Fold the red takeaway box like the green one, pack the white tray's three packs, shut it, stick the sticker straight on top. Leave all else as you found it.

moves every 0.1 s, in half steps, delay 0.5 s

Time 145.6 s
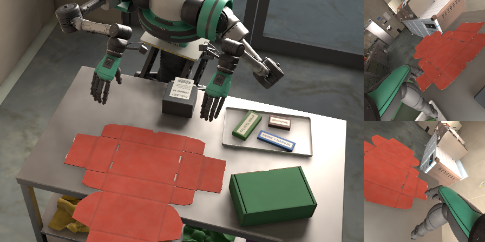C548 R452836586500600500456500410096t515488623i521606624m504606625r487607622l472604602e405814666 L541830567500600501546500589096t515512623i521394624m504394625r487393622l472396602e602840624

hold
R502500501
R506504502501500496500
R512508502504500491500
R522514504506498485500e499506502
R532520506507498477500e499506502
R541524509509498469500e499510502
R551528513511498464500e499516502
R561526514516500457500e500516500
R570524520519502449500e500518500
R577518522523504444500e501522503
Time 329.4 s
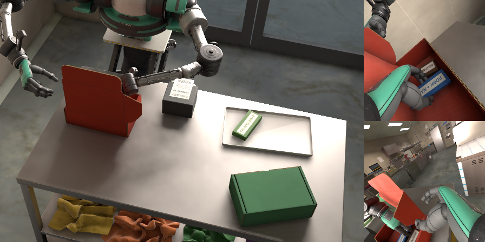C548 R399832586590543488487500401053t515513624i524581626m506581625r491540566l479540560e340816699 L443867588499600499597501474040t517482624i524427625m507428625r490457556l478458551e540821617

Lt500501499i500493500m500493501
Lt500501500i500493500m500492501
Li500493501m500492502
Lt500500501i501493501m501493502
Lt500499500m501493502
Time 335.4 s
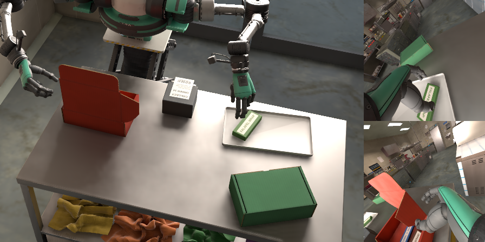C548 R399832586590543488487500401053t515513624i524581626m506581625r491540566l479540560e340816699 L568841576499600500472499596068t515495624i524411625m507412625r490460566l478461559e591806679

L530504505500460500500t500501500i500499500m500499500e500508489
L524510511500462500500e499506491
L517516517500462500500e499506491
L510522525501460498500
L507516522500468500500
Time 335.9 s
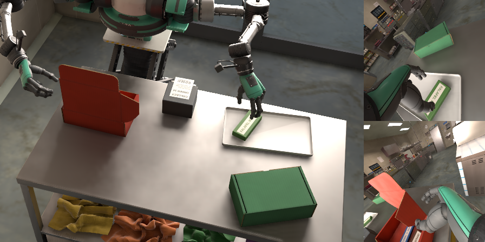C548 R399832586590543488487501401053t515513624i524581626m506581625r491540566l479540560e340816699 L578842576500600500441500580070t515496624i524411625m507411625r490460566l478461559e590806677

L503510514500482500500
hold
hold
hold
L497532501
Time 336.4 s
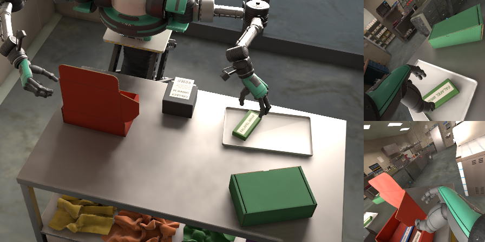C548 R399832586590543488487500401053t515513624i524581626m506581625r491540566l479540560e340815699 L582846580500600500418500557071t515496624i524410625m507410625r490460566l478461559e590807675

L496564500502498501500
L496584500
L498580499
L500564500
L500544500498500499500
L500524500
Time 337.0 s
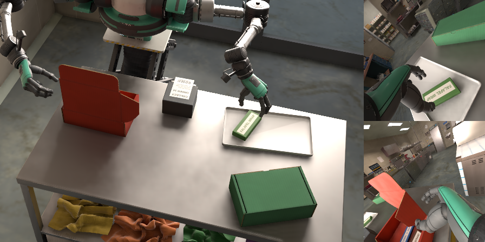C548 R399832586590543488487500401053t515513624i524581626m506581625r491540566l479540560e340815699 L582848581500600500416500555071t515496624i524410625m507410625r490460566l478461559e590807675

hold
hold
hold
Lt500494500i500506500m500505500
hold
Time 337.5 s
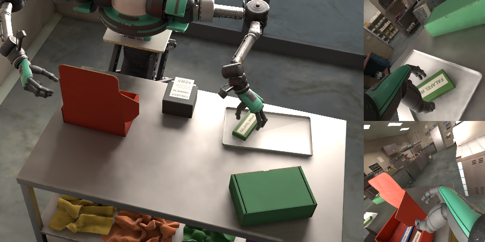C548 R399832586590543488487500401053t515513624i524581626m506581625r491540566l479540560e340815699 L581866581500600500416500554071t515496624i524410625m507410625r490460566l478461559e590807675

Li500506500m500505500
Lt500495500i500506500m500505500
Lt500495500i500506500m500505500
Li500506500m500505500
Lt500501500i500500501m500505500
Lt500497500i500501500m499500500
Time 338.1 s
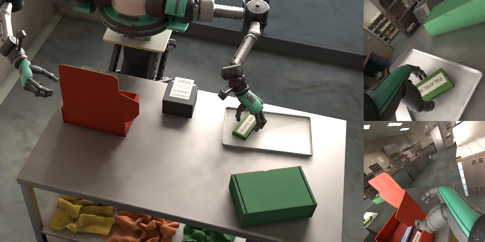C548 R399832586590543488487501401053t515513624i524581626m506581625r491540566l479540560e340815699 L581867581500600500416500554062t515492624i524415625m507414625r490460566l478461559e590807675

Lt501492500i499503500m500501500r500500498l501500499
Lt501486499i499506499m500503499r500500497l501500497
L499478502
L499438502500502500500i500507499m500506499r500500497
L500416500500512500500r500500497l500500498
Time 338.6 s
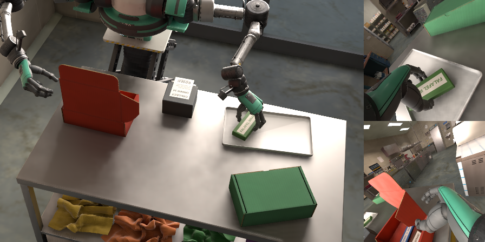C548 R399832586590543488487501401053t515513624i524581626m506581625r491540566l479540560e340815699 L581867581500600500416500554056t515490624i524419626m507420625r490460566l478461559e590807675

L500426500500526500500l500500498
L499448502500536500500t500488499r500500497l500499498
L502456501500540500500
L501458498500540500500r500499497l500499498e502502524
L498460493500538500500
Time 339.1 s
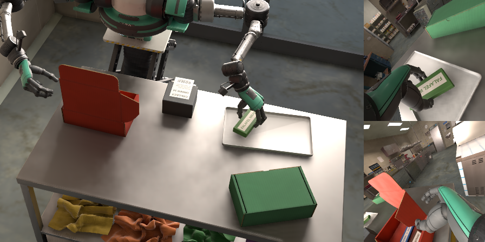C548 R399832586590543488487501401053t515513624i524581626m506581625r491540566l479540560e340815699 L581857581500600500417500556053t515488624i524420625m507419625r490460562l479460556e590807676

L494466487500538500500
L491474478500540500500r500499498l500499498
L485482477500540500500
L477488483500538500500
L467492492500538500500r499498499
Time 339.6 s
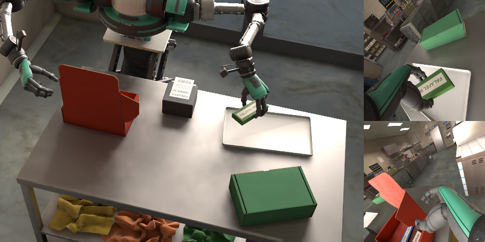C548 R399832586590543488487501401053t515513624i524581626m506581625r491540566l479540560e340816699 L581846580500600500440500580053t515488624i524420625m507420625r490459558l479459553e591806682

L460496500500540500500
L456498503500540500500
L458500504500538500500
L458500504500538500500
L458498504500540500500
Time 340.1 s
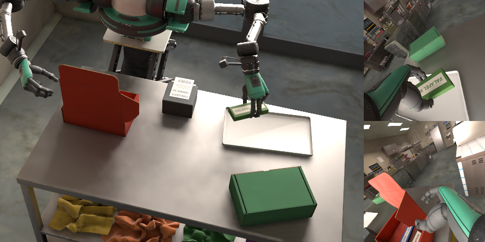C548 R399832586590543488487501401053t515513624i524581626m506581625r491540566l479540560e340816699 L576842576500600500471500596053t515488624i524420625m507419625r490458556l478458551e591806681

L456498503499540502500
L456498503499540502500
L456500503500538500500
L458498504500538500500
L458498504502538501500
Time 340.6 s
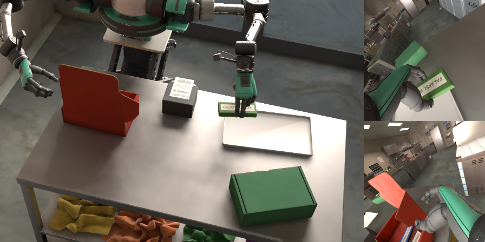C548 R399832586590543488487501401053t515513624i524581626m506581625r491540566l479540560e340816699 L566842577501600500505500600053t515488624i524420625m507419625r490457556l478458551e591806681

L458498504502540501500
L456498503500540500500
L458498504500538500500
L458498504500538500500
L458498504500540500500
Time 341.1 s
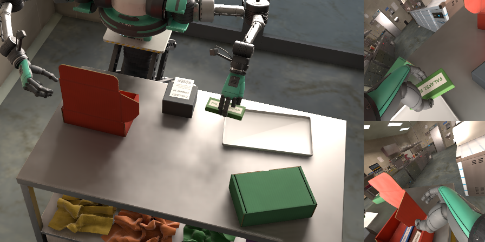C548 R399832586590543488487501401053t515513624i524581626m506581625r491540566l479540560e340816699 L555842577500600500539500592053t515488624i524420625m507419625r490457556l478458551e591807678

L458498504500540500500
L456500503502538501500
L456500503502538501500
L458500504502538501500
L458498504500540500500
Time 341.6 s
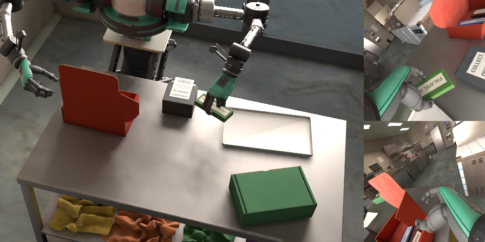C548 R399832586590543488487501401053t515513624i524581626m506581625r491540566l479540560e340816699 L544841578501600500568500573053t515488624i524420625m507419625r490457556l478458551e590808672

L458498504499540502500
L456498503499538502500
L458498504500538500500
L458498504500538500500
L456498503500540500500e480498456
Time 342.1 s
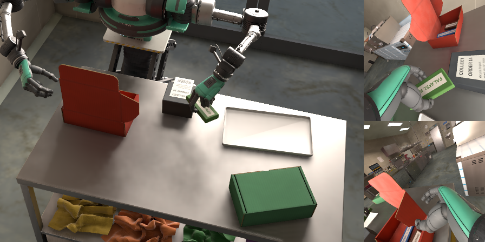C548 R399832586590543488487501401053t515513624i524581626m506581625r491540566l479540560e340816699 L533842579501600500589499546053t515488624i524420625m507419625r490457556l478458551e587810662

L456500503500540500500t502488499
L456496503500538500500
L457500505503538499500
L457498505500538500500
L447500506500534500500
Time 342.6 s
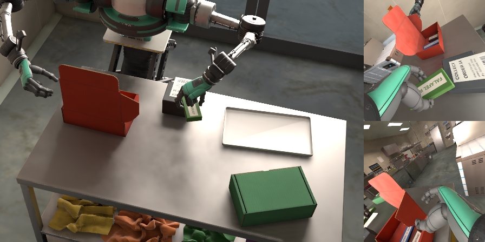C548 R399832586590543488487501401053t515513624i524581626m506581625r491540566l479540560e340816699 L522842580500600500599500513053t515488624i524420625m507419625r490457556l478458551e583811652

L429500508500522500500
L407500510500512500500
L394502514
L387502516e458498459
L387502517e455496460
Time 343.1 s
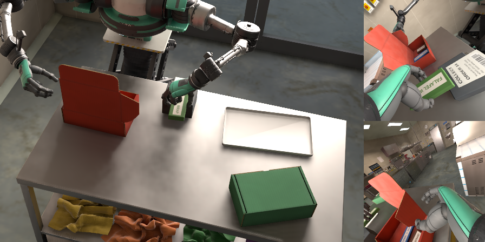C548 R399832586590543488487501401053t515513624i524581626m506581625r491540566l479540560e340816699 L511842580500600500598500480053t516488624i524420625m507420625r490457556l478458551e576811641

L387500516e448496457
L387502517e441500457
L386502515t500488499i499506500e435500457
L387502516e432498460
L412502514e445498471
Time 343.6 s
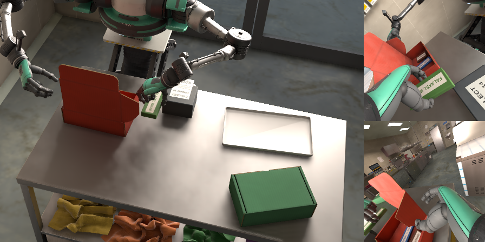C548 R399832586590543488487500401053t515513624i524581626m506581625r491540566l479540560e340815699 L484842584501600500597499474053t516488624i524420625m507420625r490457556l478458551e565812631

L455498507
L489498502
hold
hold
L493530497
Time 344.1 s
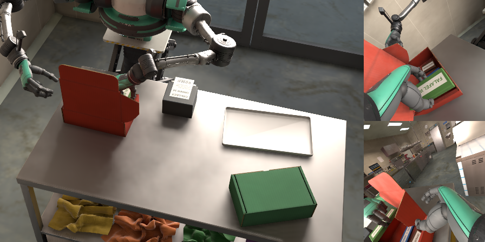C548 R399832586590543488487501401053t515513624i524581626m506581625r491540566l479540560e340816699 L457844587501600500597499474053t515488624i524420626m507420625r490457556l478458551e549811620

L485560494
L489582496500502500500
L497578497
L501562496e500518500
L500540496
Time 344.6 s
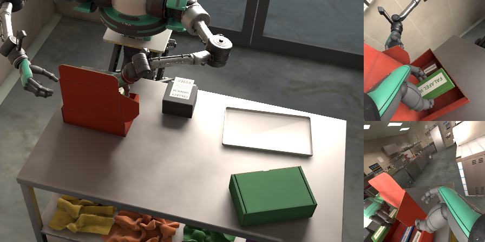C548 R399832586590543488487501401053t515513624i524581626m506581625r491540566l479540560e340815699 L455844588500600500597500475053t515488624i524420626m507420625r490457556l478458551e548811620

L498526493
L499524497t499491499i500505499m500504499
L501516498t500497500i500502500m500501500
L500510500t499500500i500499500m500499500
Lt500501500i500498500m500498500
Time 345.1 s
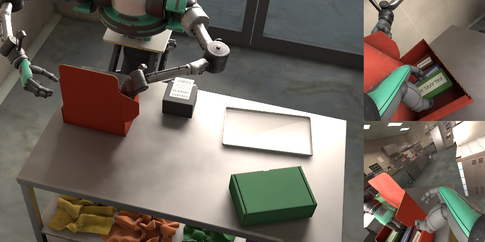C548 R399832586590543488487501401053t515513624i524581626m506581625r491540566l479540560e340816699 L453863586500600500597500474053t515488624i524420626m507420625r490457556l478458551e547818620

Lt500501500i500497500m500498500
Lt500501500i500496500m500497500
Lt500502500i500495500m500497500
hold
Li500495500
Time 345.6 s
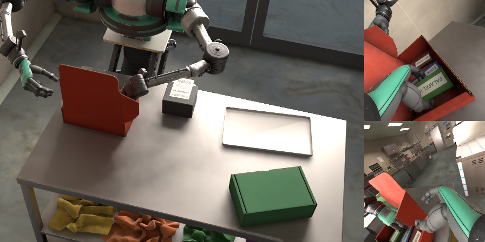C548 R399832586590543488487500401053t515513624i524581626m506581625r491540566l479540560e340816699 L453866586500600500597500474056t515491624i524420625m507419625r490457556l478458551e547820620

hold
Li500496501
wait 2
L500460504
L504416508
L514388507t500499500r500502502l500501502e510456502
L531398507t500498500i500499499m500500501r500503510l501503509e519458507
L563424498i500501499e538470518
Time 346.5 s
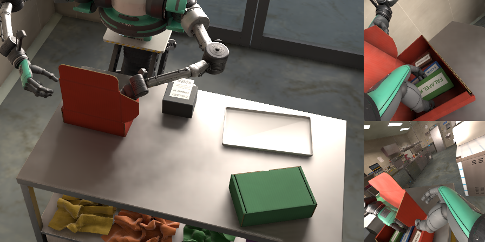C548 R399832586590543488487500401053t515513624i524581626m506581625r491540566l479540560e340816699 L453865586499600500597500474063t515493624i524414626m507415625r490457556l478458551e547820620

L590454489t500498500i500503500m499501501
L600474484504496501500t500497500i500501500m499502500
L592480483507492503500t500493500i499502500m500504499r500500499l500499499
L575486483515484506500t500499500i499500500m500501500r500500501l500499500
L560490482522478508500i500502500
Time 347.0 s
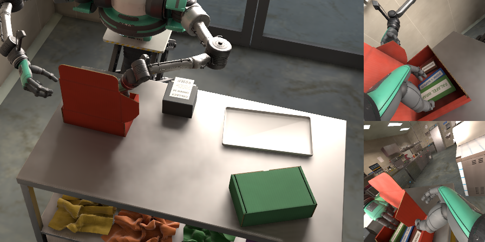C548 R399832586590543488487500401053t515513624i524581626m506581625r491540566l479540560e340815699 L457845587500600499597500474063t515492624i524412626m507415625r490460561l478461556e551812621

L551492483526474510500l500500501
R500494500497502501500t500499500m500501500 L549492482526474510500
R499462502491506512500 L549492482526474510500i500501500e523498519
R497428503487510523500i500502499 L549492482526474510500
R496408505482512530500t500499500m500501500 L547492483526472512500i500501500
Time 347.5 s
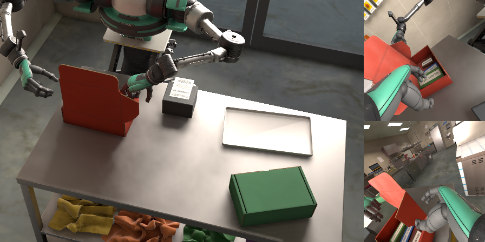C548 R399832586590543488487501401053t515513624i524581626m506581625r491540566l479540560e340815699 L479839583496600506598505482056t515488625i523415625m506418625r490460565l478460559e563812629

R498406506482514532500t500498500i500502500m500502500 L546492481524472511500
R498408506482514532500 L539494476524474511500t500499500i500501500m500501500
R500408506482514532500t500498500i500501500m500502500 L529494473526474510500
R500410504482514532500i500501500e503460499 L516496468526474510500
R506412502482514530500t500498500i500502500m500502500 L508494462526472512500
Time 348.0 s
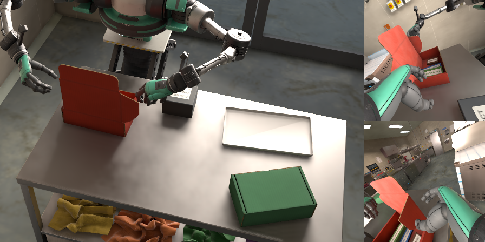C548 R398823586584550481482493402054t515512624i524581625m506581625r491540566l479540560e339810701 L491837579483595527599515507058t515489624i524416625m506417626r490460566l478461560e568813633

R515422495482512530500 L499494457524472511500i500501500
R528438489482512532500t500498500i500502500m500502500 L493494455524474511500m500501500
R547456477484514532500 L488496453524474509500t500499500
R559468469482514532500t500498500i500502500m500502500 L486496452526474512500t499500500
R567476463482514532500 L485498454526472512500t500499500
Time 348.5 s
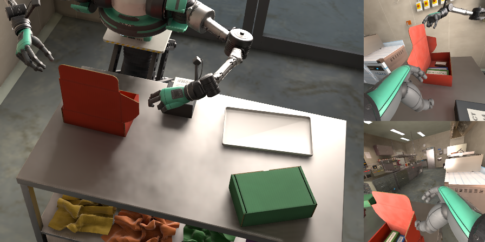C548 R397800587564567462475471408058t515510624i524583625m506584625r491540566l479540560e340801702 L498835573467585541592520534056t515489624i524417625m506418626r490460566l478461560e569814634

R569478464482514532500t500498500i500502500e536460437 L485498456524472511500m500501500e482500485
R573476465482514532500e543456437 L482498457524472511500i500501500
R572476467480514531500t500498500i500502500m500502500 L479498458524474511500
R571480465481514529500i500501500 L477504459526474510500t500499500
R572480463482514530500t500498500i500502500 L474502460524472511500e485518490
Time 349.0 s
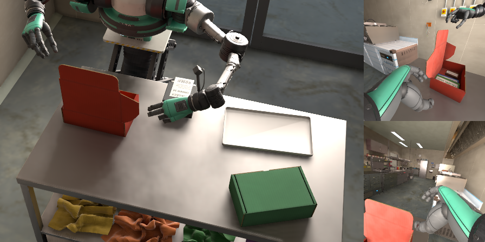C548 R406788581539574445476450416063t515508624i524586625m506586625r491540566l479540560e345793690 L495833561448570548579518559055t515488624i524418625m506419626r490460566l478461560e563816629

R573480463482514532500i500501500 L474504462524472511500i500501500
R572486467482514532500t500498500i500501500m500501500 L468502471524474511500
R557514474485510524500t500499500e557484455 L448500485517480506500
R539540482489508517500 L427500501509488504500
R516536491 L442500506
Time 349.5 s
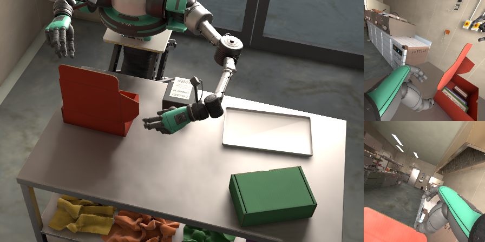C548 R423782571512571430483432428067t515506624i524588625m506588625r491540566l479540560e358783674 L489832550431554548561509578053t515488624i524419626m506419626r490460566l478461560e558818626

hold
R500500500 L498498499
hold
hold
hold
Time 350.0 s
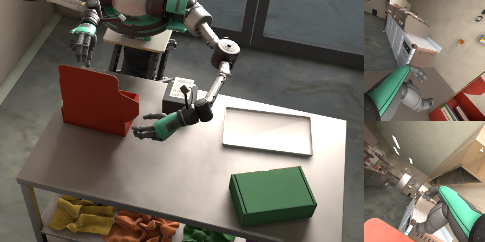C548 R436784564490562422492421439070t515504624i524589625m506589625r491540566l479540560e370780663 L476833545420542543547500588053t515487624i524420626m506419626r490460566l478461560e556820624

R498500499
R498500499
hold
hold
R499506502
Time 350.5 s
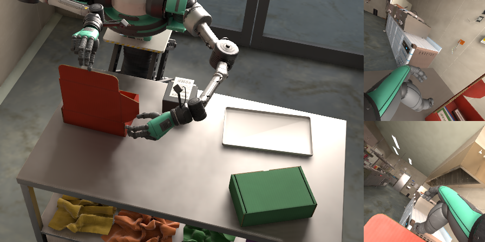C548 R436785564490562422492421439070t515504624i524589625m506589625r491540566l479540560e370780663 L475833545420542543547500588053t515487624i524420626m506419626r490460566l478461560e556820624

R500514504
R500518504
R499518502
R500522500t500497500
R501526498t500494500 L500500500
Rt500490500
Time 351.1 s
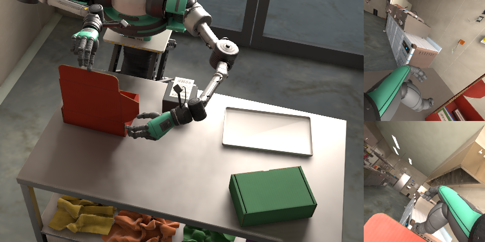C548 R436787564490562422492421439070t515504624i524589625m506589625r491540566l479540560e370781663 L475833545420542543547500588053t515487624i524420626m506419626r490460566l478461560e556820624

Rt500485500
Rt500481499
Rt501478499
Rt501476498
Rt501474498
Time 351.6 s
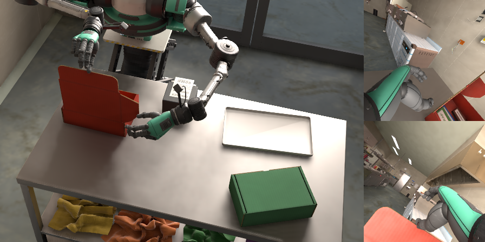C548 R436789564491561422492421439058t515517624i524589625m506589625r491540566l479540560e369782662 L475832546420543543547500588053t515487624i524420626m506419626r490460566l478461560e556820624

R500518494t501473497 L497500503
Rt501472497 L488502510502500501500
Rt501472496 L486504520503502499500
Rt500471495 L493504530503502499500
L503502533
Rt500472495 L506500534
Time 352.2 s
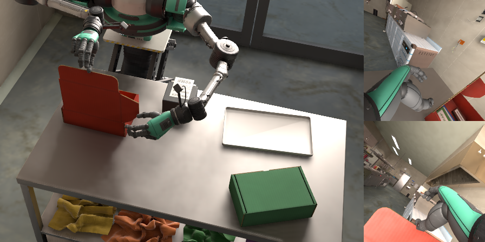C548 R436788565491561421492421439061t515513624i524589625m506589625r491540566l479540560e369782662 L475832546420543543547500588053t515487624i524420626m506419626r490460566l478461560e556820624

Rt501475495 L499500538
Rt501478496 L488500543
Rt502481496 L478500547e530488524
Rt502483496 L469500544t502503500e520490516
Rt502486497 L460500538t502504500
